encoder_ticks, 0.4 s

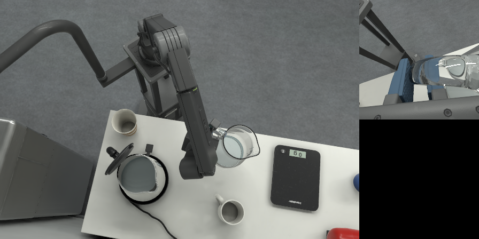R joints 16 35 87 32 101 33, 368 -53 215, -45 66 -60, 83 56 0, 20. Camera 511 -259 1140, -22 16 -96, 58 81 0
2234,2451,3038,2407,3201,2427,20

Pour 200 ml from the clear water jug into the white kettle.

2181,2518,2967,2327,3240,2287,0
